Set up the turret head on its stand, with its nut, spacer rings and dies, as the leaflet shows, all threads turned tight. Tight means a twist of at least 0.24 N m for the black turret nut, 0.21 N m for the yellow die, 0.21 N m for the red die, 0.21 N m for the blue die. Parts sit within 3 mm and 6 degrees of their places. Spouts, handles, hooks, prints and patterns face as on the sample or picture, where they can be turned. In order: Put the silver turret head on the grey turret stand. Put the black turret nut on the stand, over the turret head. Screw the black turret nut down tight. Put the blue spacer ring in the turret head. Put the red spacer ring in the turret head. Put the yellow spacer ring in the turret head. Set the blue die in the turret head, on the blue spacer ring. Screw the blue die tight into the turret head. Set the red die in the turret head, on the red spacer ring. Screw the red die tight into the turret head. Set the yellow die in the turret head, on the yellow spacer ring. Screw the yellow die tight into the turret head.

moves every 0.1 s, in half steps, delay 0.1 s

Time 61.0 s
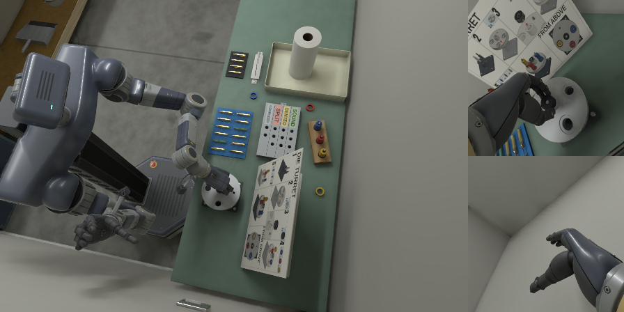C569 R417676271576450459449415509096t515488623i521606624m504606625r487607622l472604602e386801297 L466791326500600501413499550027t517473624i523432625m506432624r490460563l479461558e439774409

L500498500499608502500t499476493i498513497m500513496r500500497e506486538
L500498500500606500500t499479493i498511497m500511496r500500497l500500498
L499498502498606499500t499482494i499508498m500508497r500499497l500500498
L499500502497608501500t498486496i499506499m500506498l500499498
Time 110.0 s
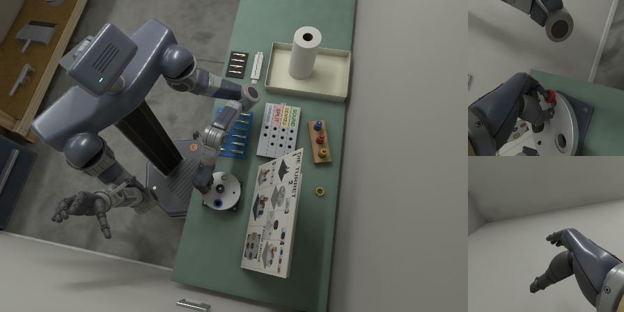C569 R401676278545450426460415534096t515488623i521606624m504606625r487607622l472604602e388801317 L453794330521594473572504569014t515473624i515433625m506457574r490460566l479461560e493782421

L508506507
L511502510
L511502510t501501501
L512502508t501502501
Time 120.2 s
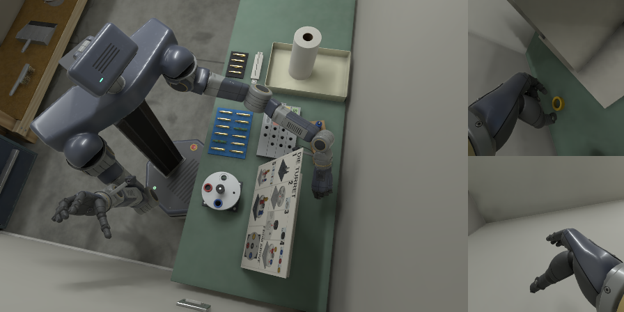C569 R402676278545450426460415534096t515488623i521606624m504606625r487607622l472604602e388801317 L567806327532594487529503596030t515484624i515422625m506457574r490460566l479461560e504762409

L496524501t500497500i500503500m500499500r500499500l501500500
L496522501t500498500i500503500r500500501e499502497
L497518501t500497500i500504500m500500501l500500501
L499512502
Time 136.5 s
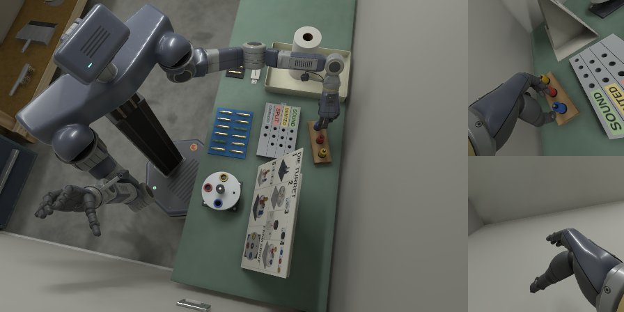C569 R402661278545450426460415534096t515488623i521606624m504606625r487607622l472604602e388786317 L570788397500600500503500600041t515481625i523426626m506426625r490460566l478461560e501744445

hold
L497498501500500500500
L497498501
hold
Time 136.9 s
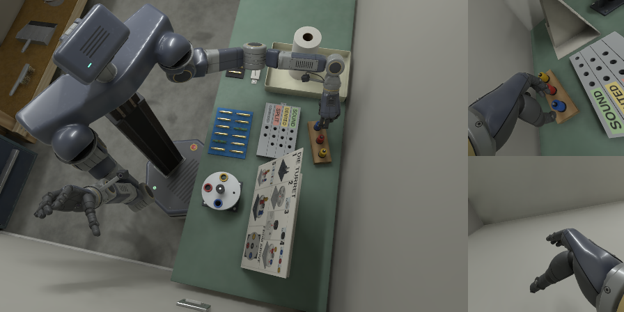C569 R402661278545450426460415534096t515488623i521606624m504606625r487607622l472604602e388786317 L570789398500600500502500600041t515481625i523426626m506426625r490460566l478461560e501744444

hold
hold
L496496499
hold
hold
L496498499
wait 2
L496508501t500496500i500503500m500501500l500500499
L496522501t500489498i500506499m500505499r500500498l500500498
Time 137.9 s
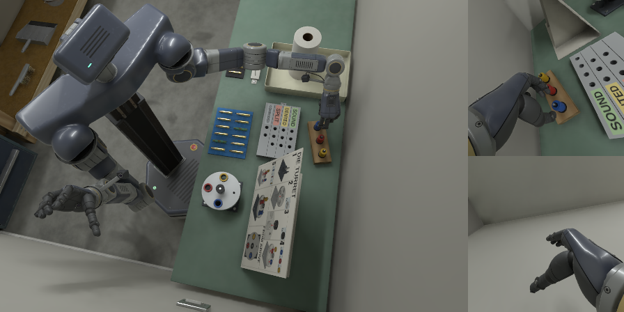C569 R402661278545450426460415534096t515488623i521606624m504606625r487607622l472604602e388786317 L570789397500600500502500600041t515481625i523426626m506426625r490460566l479461560e501744444

L498536499t500496499i500503499m500502499r500500499l501500500
L498544499t500501500m500501500
L496536501m500500501r500500501
L496522499t500499501i500503501m500503501
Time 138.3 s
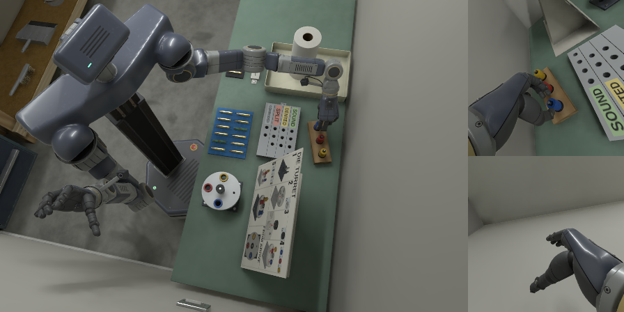C569 R402661278545450426460415534096t515488623i521606624m504606625r487607622l472604602e388786317 L570796397499600500502500600031t515475624i523430625m506428625r490460565l479461559e501747443

L496514499t500496500m500505500
L496510499t500495500i500504500m500505500
L498506499t500495500i500506500m500505500
L497500501498498499500t500499500i500502500m500501500
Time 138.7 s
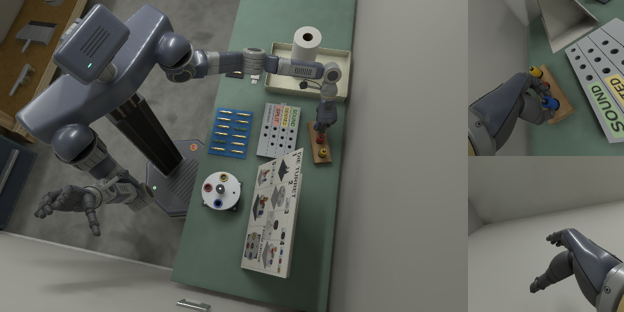C569 R402661278545450426460415534096t515488623i521606624m504606625r487607622l472604602e388786317 L570801397500600500502500600026t515474624i523433626m506433625r490460566l479461560e500749442

Lt501489497i499506498m500505498r500500499l500500499
L497498501500500500500t502477492i499511496m499510495r500500497l500500497
Lt503472489i498514495m499513494
Lt502474490r500500497l501500497
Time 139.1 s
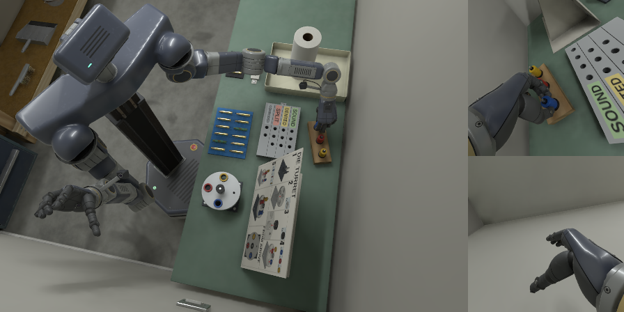C569 R402661278545450426460415534096t515488623i521606624m504606625r487607622l472604602e388786317 L570801397500600500501500600019t516470624i523436625m506435625r490460565l479461559e500749442

L496496499m500513495r500500497l501499497
Lt502476491
L496494499t502478492i499512496m500511496r500500497l500500498
L497482501t502479493l500500498
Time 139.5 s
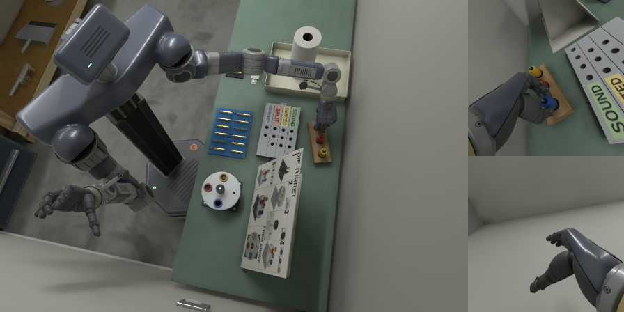C569 R402661278545450426460415534096t515488623i521606624m504606625r487607622l472604602e388786317 L570801397500600500501500600018t515469624i523436625m506436625r490460561l479460555e500749442

L496464501501500498500t501481494i499510497m499510497r500499497l500500498e502486511
L485442495498498495500t501483494m499509496l500499498e492492531
L468426487496496492500t501484495i498509498m500508497r500499498
L446430477494494487500t501485495i498508498r500499498l500499499
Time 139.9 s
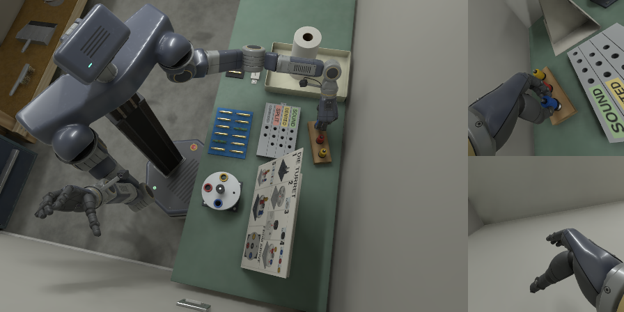C569 R402661278545450426460415534096t515488623i521606624m504606625r487607622l472604602e388786317 L569794397501600499501501600018t515469624i524437625m506436625r490459558l479460552e499748446

L431442468491492484500t501486496m500507497l500499499
L416450461489490483500i499507498r499499499
L407456456489490483500t501487496r499498499e444546534
L402460452491490484500m500506498e447542526
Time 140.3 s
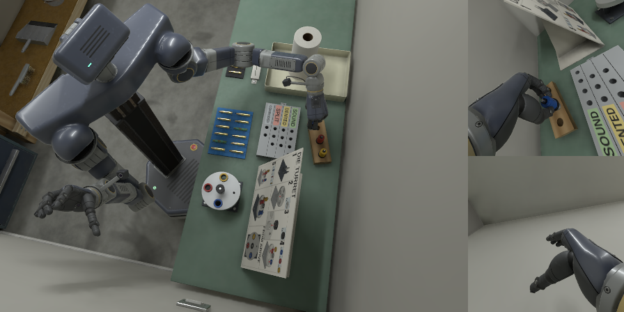C569 R402661278545450426460415534096t515488623i521606624m504606625r487607622l472604602e388786317 L556781390513599494495507600019t515470624i524437625m506436625r490458556l478459551e488756456

L401464449490490486500e451542513
L401466449489492488500e454540503
L400468451491492490500e463534498
L402468452492490491500e473528493
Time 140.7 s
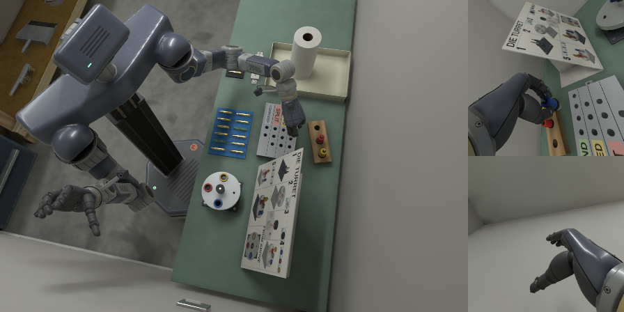C569 R402661278545450426460415534096t515488623i521606624m504606625r487607622l472604602e388786317 L535774379525596488488515598019t515470624i524437625m506435625r490457556l478458551e477766460

L402468452494490494500e486522487
L402468452494490498500e500514481
L402468452496490501500t501488497e517508474
L406472449495492502500e536498464
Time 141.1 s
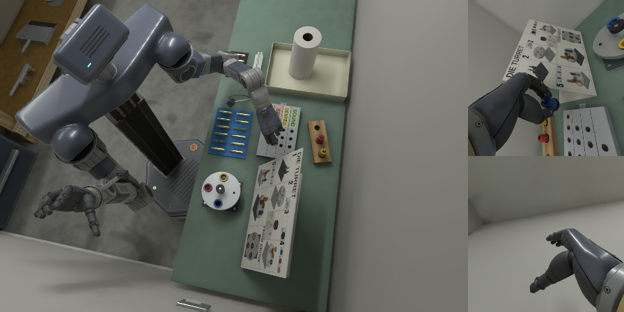C569 R402661278545450426460415534096t515488623i521606624m504606625r487607622l472604602e388786317 L514767368530594486481521596019t515470624i524437625m506435625r490457556l478458551e473771457

L409476445497492503500e553490450
L411482440500490506500i498506498e567480428
L413488434501490511500e573474404
L416498429502490513500i499506498e565474385
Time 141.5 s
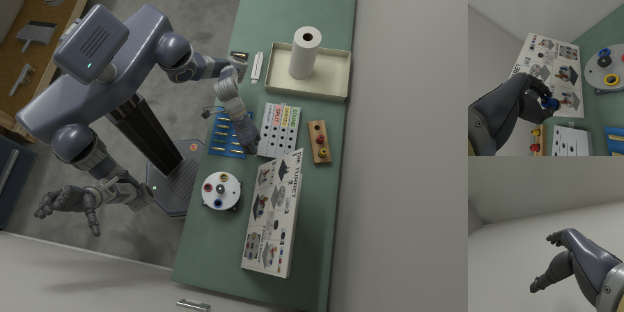C569 R402661278545450426460415534096t515488623i521606624m504606625r487607622l472604602e388786317 L494762355529595486474522594019t515470624i524437625m506436625r490457556l478458551e484769445

L423506423502488513500e550478373
L431516417504488514500e528482374
L439524413505490516500e508488384
L445532414506490519500e493494398
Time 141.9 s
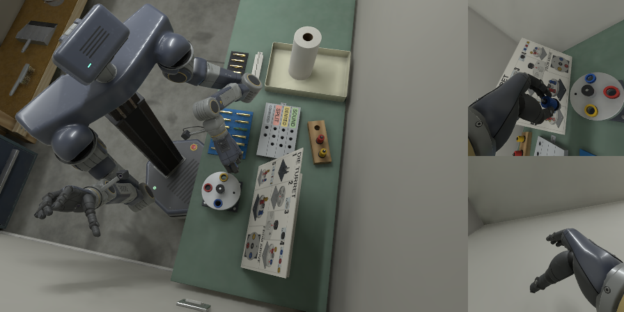C569 R402662278545450426460415534096t515488623i521606624m504606625r487607622l472604602e388786317 L478764338520597490463517592019t515470624i524437625m506436625r490457556l478458551e495764419

R497498503 L449540413506490519500e482500411
L455546421507492517500e476504428
L462548432507492517500e476508447
L475542456504494514500e479510469
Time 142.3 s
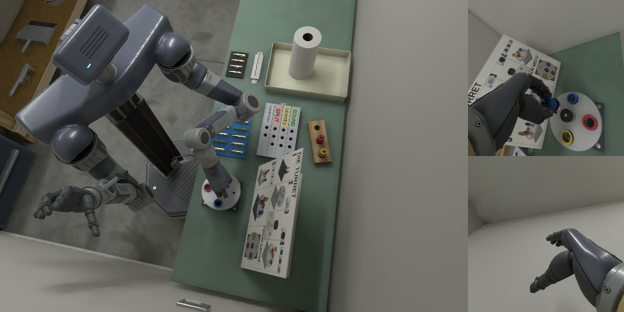C569 R401661278545450426460415534096t515488623i521606624m504606625r487607622l472604602e388786317 L467773319507600497455506589019t515470624i524437625m506436625r490457556l478458551e492763398

L486534478501496509500e486512491
L496520494
hold
hold
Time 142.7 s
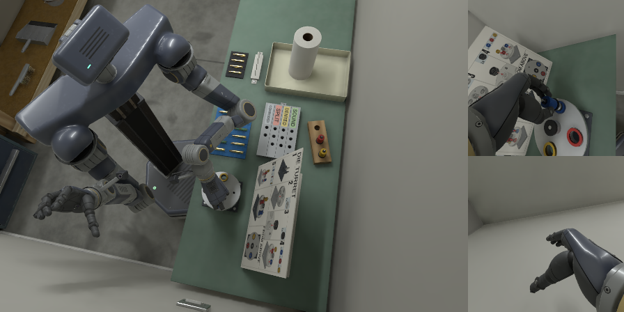C569 R401661278545450426460415534096t515488623i521606624m504606625r487607622l472604602e388786317 L463781312500600500452500587019t515470624i524437625m506436625r490457556l478458551e489765394

hold
L497498501
hold
hold
L499502502
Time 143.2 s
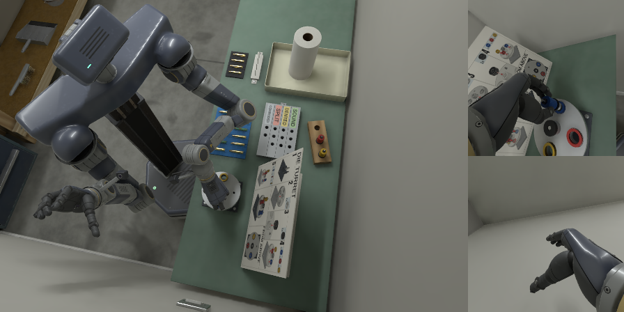C569 R401661278545450426460415534096t515488623i521606624m504606625r487607622l472604602e388786317 L463781312500600500452500588019t515470624i524437625m506436625r490457556l478458551e489766395

L501508503
L501510503
L499510502
L497510501
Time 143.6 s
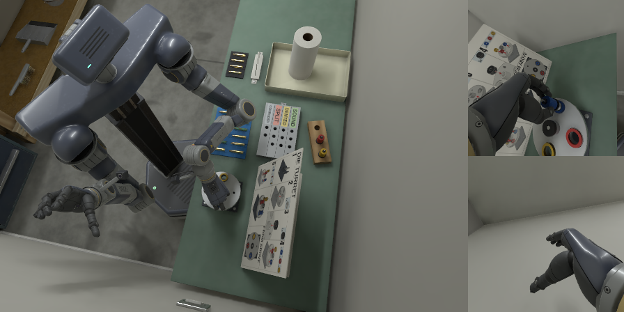C569 R401661278545450426460415534096t515488623i521606624m504606625r487607622l472604602e388786317 L463783312500600500452500588019t515470624i524437625m506436625r490457556l478458551e488767396

L499512502
L499512502
L499512502
L499510502
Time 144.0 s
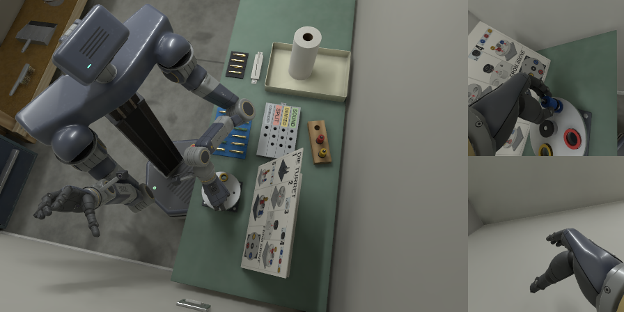C569 R401661278545450426460415534096t515488623i521606624m504606625r487607622l472604602e388786317 L463786312500600500452500588019t515470624i524437625m506436625r490457556l478458551e487768397

L499508502
hold
hold
L499502502502520501500t502486496m500505498
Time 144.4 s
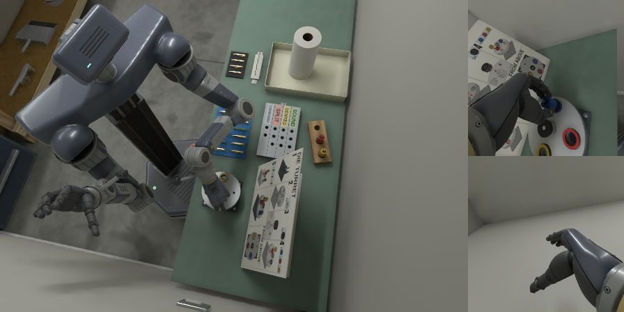C569 R401661278545450426460415534096t515488623i521606624m504606625r487607622l472604602e388786317 L463787313500600499452501588019t515471624i524437625m506436625r490457556l478458551e487769398

L499502502502542501500t502488497i499504499m500504498
L499502502500566500500t502490497e526484536
L499502502500586500500m500503499
L499502502500594500500t501490497i499504499
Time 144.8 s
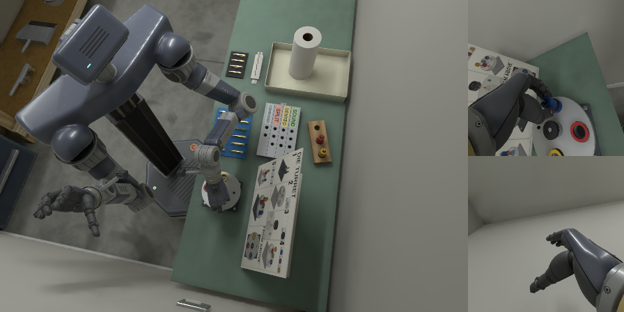C569 R401661278545450426460415534096t515488623i521606624m504606625r487607622l472604602e388786317 L463788313500600501488499599019t516471624i524437625m506436624r490457556l478458551e490767403

L497500501500594500500t500488497i499505499
L497500501500594500500t500486496i499506498m500505498
L498500499499596502500
L498500499499596502500
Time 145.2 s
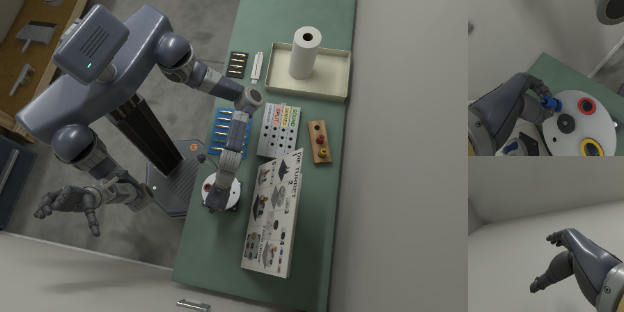C569 R402661278545450426460415534096t515488623i521606624m504606625r487607622l472604602e388786317 L463788313501600501556499583019t516471624i523437625m506436624r490457556l478458551e496761405

L498500499499594502500t500485496
L498500499500594500500t500484495i499507498
L498500499500596500500m500505498e489452420
L498500499500596500500
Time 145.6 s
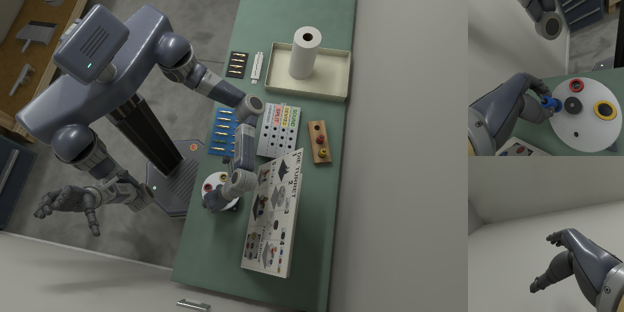C569 R402661278545450426460415534096t515488623i521606624m504606625r487607622l472604602e388786317 L463788313501600500597499526019t516470624i524437625m506436624r490457556l478458551e496753392

L496500501500592500500
L496498501500574500500
L496500501500550500500t499488497i499506499m500504499
L496500501500506500500t500496499i500502499m500502499e497490490
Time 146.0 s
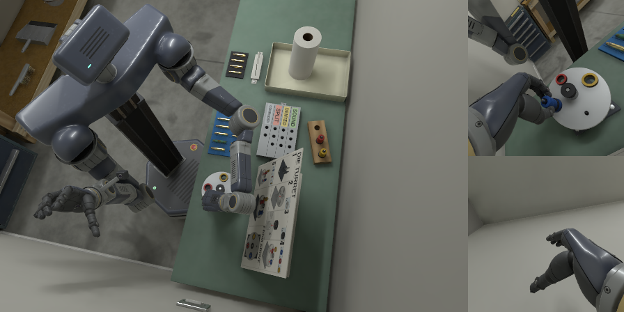C569 R402661278545450426460415534096t515488623i521606624m504606625r487607622l472604602e388786317 L464788313500600500594500466019t517470624i524437625m506436624r490457556l478458551e491744376

L496500501500464500500t500501500i500499500m500499500e517510529
L497500501500426500500t500502500i500498500m500498500
L499500502500402500500t500502500i500497500m500496500
L499500504500392500500t500502500i500497500e525550595
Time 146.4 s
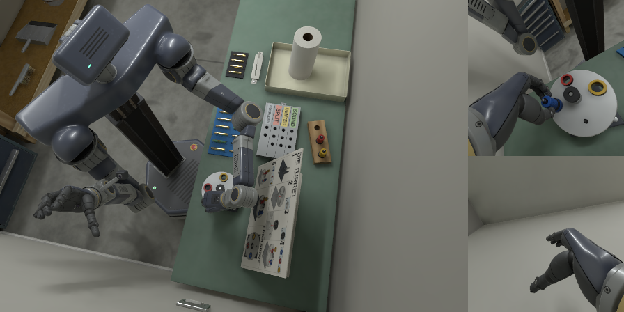C569 R401662278545450426460415534096t515488623i521606624m504606625r487607622l472604602e388786316 L463788312501600501600499501024t516473624i524435625m506435624r490457556l478458551e494747381

L497498503498392499500
L497498503498394499500
L497498503499396502500t500501500i500499500m500499500r500501502l500501501
L497498501499398502500t499501500i500498500m500499501r500502506l501502505
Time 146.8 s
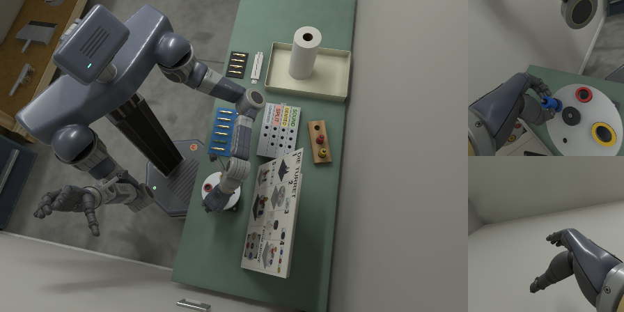C569 R401661278545450426460415534096t515488623i521606624m504606625r487607622l472604602e388786317 L463788313501600500567499574028t516475624i524432625m506432624r490457556l478458551e497757400

L497498501500400500500m500498501r500501504l500501504
L497498501500400500500t499501500r500503504l500501503
L500500500500396500500t499500500m500501500r500501505l501501505e477520475
L500500500500408500500t500496500i500504500m500505500r500501505
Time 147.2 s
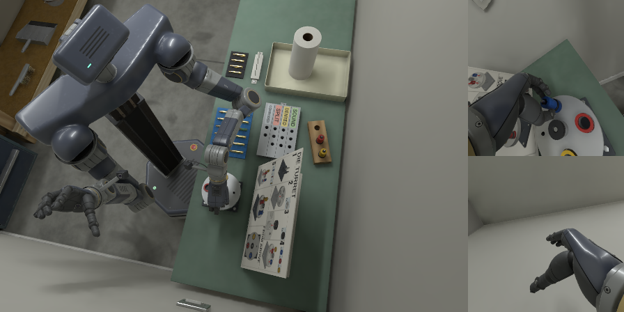C569 R401661278545450426460415534096t515488623i521606624m504606625r487607622l472604602e388786317 L463788313499600500497500600030t515476624i524430625m506430625r490460562l478460556e493764406

L500498500501430498500
L499498502501470498500t500496500i500504500m500504500
L499500502501518498500t500497499i499501500m500501499
L501502503503560499500t501483495i499506498m500507497r500500498l500499498e524486534
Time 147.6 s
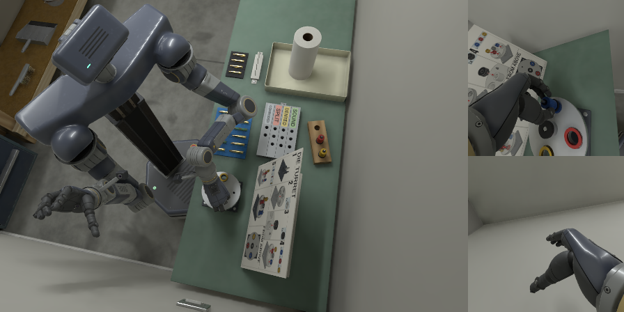C569 R401661278545450426460415534096t515488623i521606624m504606625r487607622l472604602e388786317 L463787312500600500460500592023t515473624i524435625m506435625r490460566l479461560e489767399

L501502503502588501500t503472489i498512496m500513494r500500497l501500497
L501500503500600500500t502471488i498512496m500514494l501500497
L502500501497600501500t501472489i498512496m499515494r500500497l501500497
L501498498499600502500r500500497
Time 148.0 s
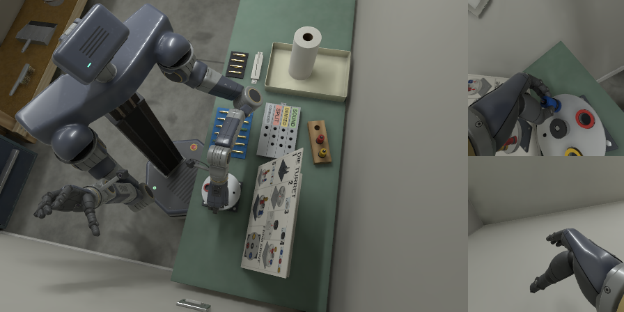C569 R402661278545450426460415534096t515488623i521606624m504606625r487607622l472604602e388786317 L463788313501600501525499597018t517469623i523437624m507436624r490460563l479461557e495762406

L501498498500602500500t500475491i499510497m499513495l500500498
L501500498500606500500t499479493i499508498m500511496r500499497l500500498
L501500498499608502500t498481494i499507498m501509497l500499498
L499500497499610502500t497484495i499506498r500499497l500499498e489450409
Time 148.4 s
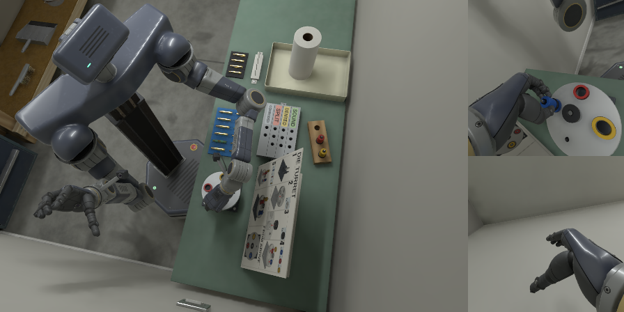C569 R402661278545450426460415534096t515488623i521606624m504606625r487607622l472604602e388786317 L463788313501600501586499551018t517469624i523437624m505436624r490460559l479461554e498755399

L499500497499610502500t497486495i499505498m500508497l500499498
L497498497500604500500t497487496i499504499m500507498r500499498
L496498499500582500500l500499499
L496498499499550502500t497492498i500503499m500505498
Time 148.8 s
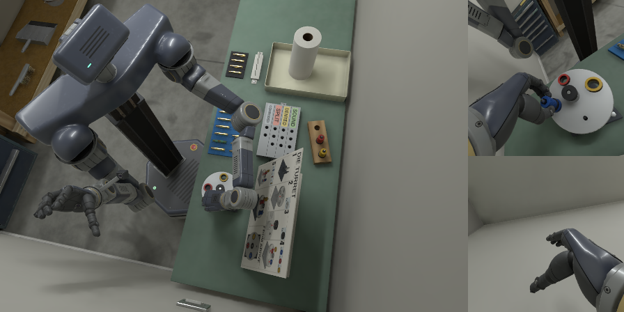C569 R402661278545450426460415534096t515488623i521606624m504606625r487607622l472604602e388786317 L464788313501600500597499476019t517470624i523437624m506436625r490459557l478459552e493745379

L496498499500502500500t499498500i500501500m500501500r500500501e499492496
L496498499500456500500t500501500i500499500m500499500r500501501l500501501e521512532
L496500501500420500500t500502500i500498500m500498500
L497500501500400500500t500502500i500497500m500496500
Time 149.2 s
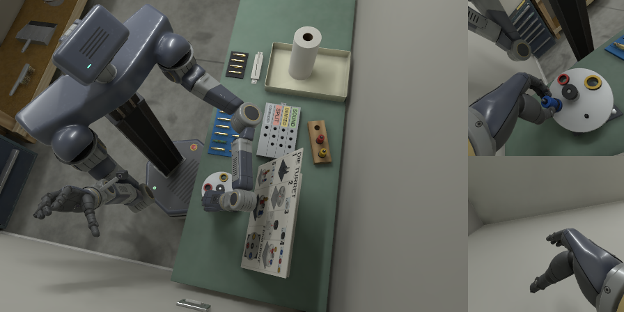C569 R401661278545450426460415534096t515488623i521606624m504606625r487607622l472604602e388786317 L463788312500600500599500486022t517472624i524435625m507435625r490459557l478459552e493744378

L499498504500392500500i500497500e525546595
L499496504500392500500i500499500
L497498503497394501500
L495498502497396501500t499502500i500499500m500499500r500500503l501501502e488546559
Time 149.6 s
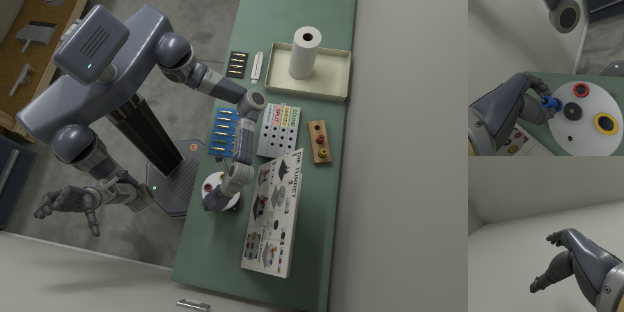C569 R401661278545450426460415534096t515488623i521606624m504606625r487607622l472604602e388786317 L464788312501600501578499563027t517474624i524433625m507431625r490459558l478460552e498754397

L497498501500396500500i500498500r500501504l501502503e477548536
L498500499500396500500l501501505
L498500499500396500500t499501500r500500502
L499498502500398500500t499497500i500502501m500503500r500500505l500500504
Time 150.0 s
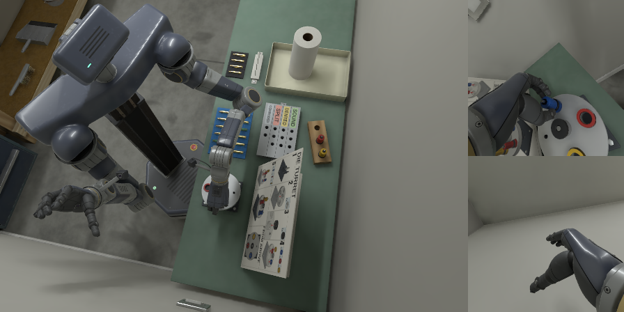C569 R401661278545450426460415534096t515488623i521606624m504606625r487607622l472604602e388786317 L463788312500600500510500599030t516475624i524431625m507430625r490460561l479461556e494764406

L499498502501414498500t499496500i500503501m500505500l500500503
L499498502501438498500t499496500i500504500m500505500
L499500502501486498500t500498500m500501500
L499502502501534498500t501488497i499506498m499505498r500499498l500499498e515490518
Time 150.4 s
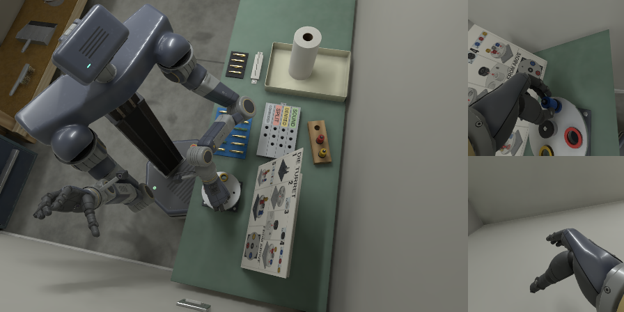C569 R401661278545450426460415534096t515488623i521606624m504606625r487607622l472604602e388786317 L463787312500600499457500590023t515473624i524434625m507435626r490460566l479461560e488768399

L501502503502570501500t502481494i499508497m499508496r500500497l501500497
L501500503502592501500t501481494i499508498m500509496l501499497
L502500501500602500500t501480493i499508498m500509496r500500497l501499497
L500500500500604500500t500478492i498509497m500511496r500500497
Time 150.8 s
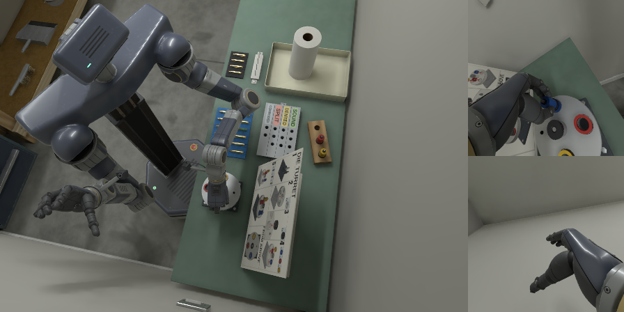C569 R401661278545450426460415534096t515488623i521606624m504606625r487607622l472604602e388786317 L463788313500600501512499599018t516470624i524438624m506436624r491460563l479460557e493765405

L500498500500604500500i498508497m500510496r500500497l500500498
L501498498499604502500t499480493r500500497l500500498
L501500498499606502500t499481494i499507498m500509497l500500498
L499498497499610502500t498483494i499506498m499508497r499499497l500499498
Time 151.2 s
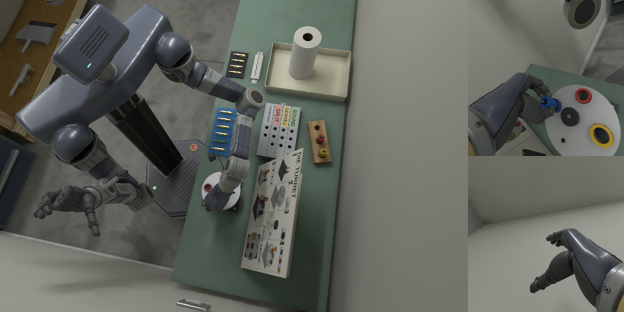C569 R402661278545450426460415534096t515488623i521606624m504606625r487607622l472604602e388786317 L463788313501600501579499562018t517470624i523438624m506436624r491460559l479460554e497757401

L499498497499610502500t498484495l500499498e486446406
L499498497499610502500t498486495i499505498m500507497
L497498497500596500500t497487496i499505499r500499499l500499499
L494498498500574500500l500499499
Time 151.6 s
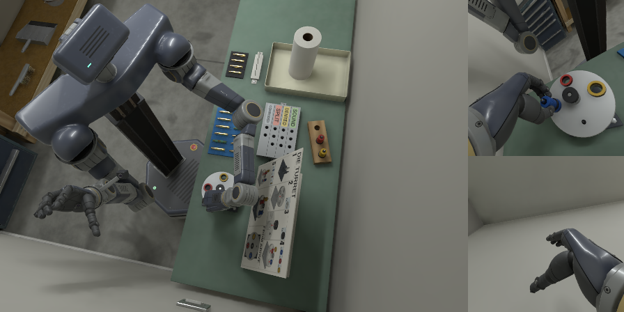C569 R402661278545450426460415534096t515488623i521606624m504606625r487607622l472604602e388786317 L464788313500600500599500485019t517469624i524437624m506435625r490459557l478459552e494747382

L494496498500546500500t497484495i499507498m500508497r500498499
L494496498500520500500
Lt497482494i498509497m499510497
Lt497483495i498508498
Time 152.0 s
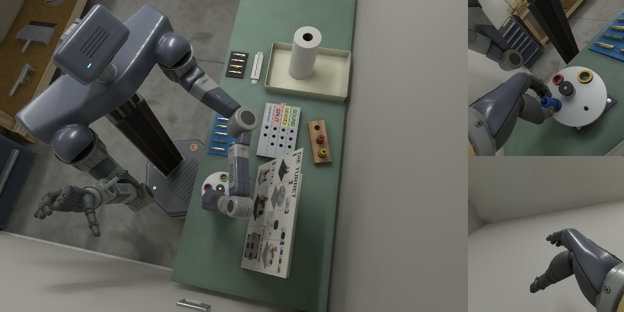C569 R402661278545450426460415534096t515488623i521606624m504606625r487607622l472604602e388786317 L464788313500600500591500458019t516470624i524437624m506435625r490457556l478458551e490742373

Lt497484495m500509497
L494498498499486502500t499492498i500503499m500504499e508500509
L494498498499464502500t501500500i501500500m501500500
L494498498498436499500t500501500i500498500m500498500
L496500501498408499500t500502500i500497500m500497500e534542579
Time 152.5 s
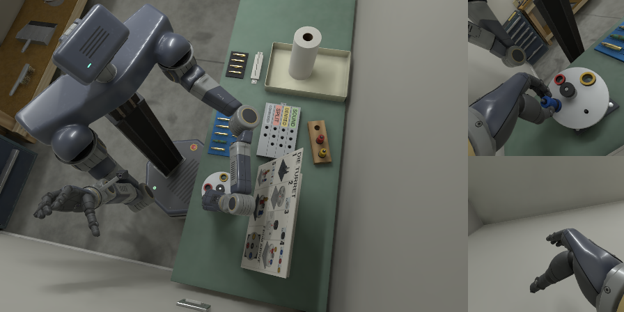C569 R401661278545450426460415534096t515488623i521606624m504606625r487607622l472604602e388786317 L464788313500600500595500470020t516471624i525437625m506435625r490457556l478458551e492743376

L497500503500394500500t500502500i499497500m500496500
L499498504500392500500i500498500
L499498504499394502500
L497498503499394502500t500501500i500499500r500501501l500501501e503534571
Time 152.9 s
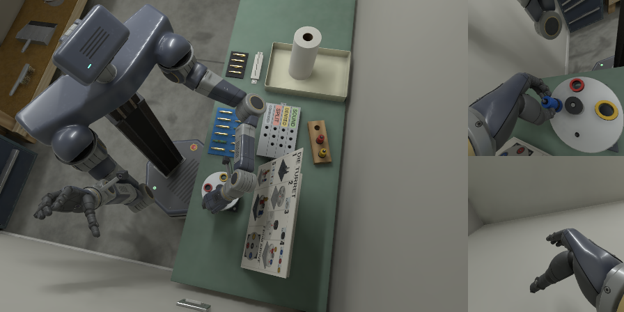C569 R402661278545450426460415534096t515488623i521606624m504606625r487607622l472604602e388786317 L463788312501600500590499544027t516474624i524433625m506431625r490457556l478458551e497753394

L497498501500396500500t499502500i500498500r500503503l500500503
L497498501500400500500m500499500r500502506l500501504
L497498501500400500500l501502506
L497498501500398500500i499499500r500500503
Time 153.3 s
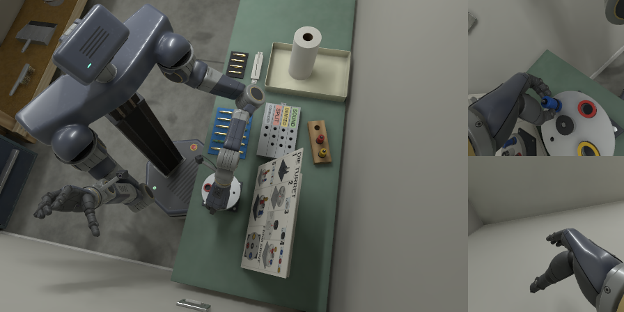C569 R401661278545450426460415534096t515488623i521606624m504606625r487607622l472604602e388786317 L463788313500600501532499595030t516475624i524431625m506431625r490460559l478459554e497760406

L498498499498402499500t499495500i499504500m500505500r500500505l501501504
L498500499498420499500m500505500
L499500502501452498500m500505500
L501500503503500499500i500499500m500500499
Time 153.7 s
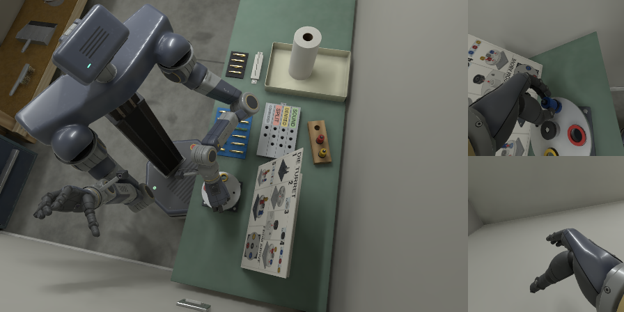C569 R401661278545450426460415534096t515488623i521606624m504606625r487607622l472604602e388786317 L463788312499600499464501593024t515473624i523434625m506434625r490460565l479461559e491766401

L501500503503544499500t502486496i500505499m499506497r500500498l500500499e521486524
L501500503500578500500t502479493i499508497m499509496r500500497l500500497
L501500503500596500500t501482494i499507498m500508497r500500497
L500500500500600500500t500482494i499506498m500508497r500500497l501500497
